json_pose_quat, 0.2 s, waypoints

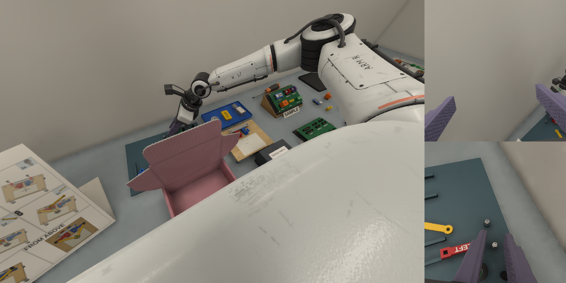R 564 -87 42, 29 48 -83, 85 -52 0, 28. L 407 295 513, 77 -58 -28, -63 -77 -13, 128. Base. Head -30 54. Camera 133 -37 509, 50 -30 -81, -51 -86 0
{"right": {"position": [0.564, -0.087, 0.042], "rotation": [0.144, -0.835, -0.466, -0.254], "gripper": 0.028}, "left": {"position": [0.407, 0.295, 0.513], "rotation": [0.150, 0.740, -0.305, 0.581], "gripper": 0.128}, "base": [0.000, 0.000, 0.000], "head": [-0.530, 0.947]}

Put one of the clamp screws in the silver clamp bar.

{"right": {"position": [0.564, -0.087, 0.035], "rotation": [0.144, -0.835, -0.465, -0.255]}}
